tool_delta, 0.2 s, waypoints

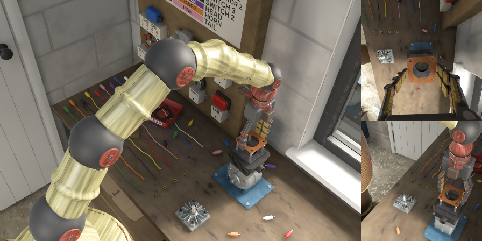R 261 1042 892, -1 100 1, 76 0 65, 81. Base. Camera 1306, 1 73 68, 100 -2 0

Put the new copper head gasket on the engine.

R500500505500500500494 B500500500
